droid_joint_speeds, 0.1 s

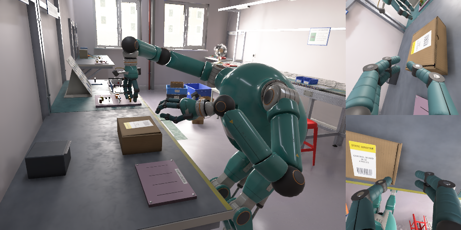R joints 128 53 -75 74 104 -102 127, 584 -136 167, -2 -1 -100, 24 -97 0, 49, tips 0 -34 146, 12 33 147, -12 33 147. L joints 45 52 7 136 63 -59 39, 518 139 173, 68 -68 -26, -51 -19 -84, 13, tips 0 16 146, 12 -14 147, -12 -14 147. Torso joints 362. Base. Camera 758 954 440, -31 -90 -31, -95 32 4

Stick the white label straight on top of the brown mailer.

done
